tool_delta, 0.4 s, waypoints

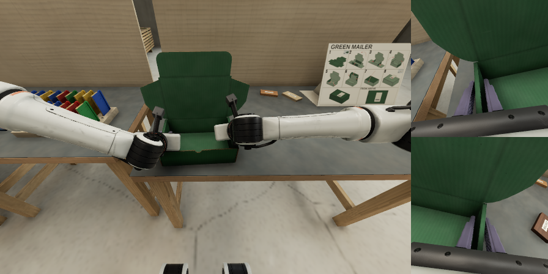R 93 370 424, 0 66 75, 99 -11 9, 24. L -156 370 401, -11 57 82, 99 11 6, 24. Base. Head 0 44. Camera 1178, 0 69 72, 100 0 0

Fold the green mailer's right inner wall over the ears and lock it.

R499499500504505507511 L501504503497503492511 B500500500
